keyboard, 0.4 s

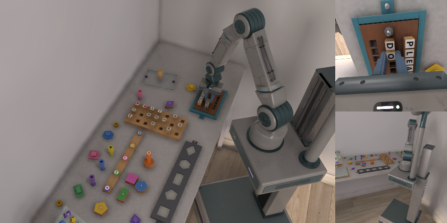R 277 1367 1279, 0 100 0, -92 0 38, 18. Base. Camera 1413, 4 75 66, 100 -5 0

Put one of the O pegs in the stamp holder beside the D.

> a1 f5 x18
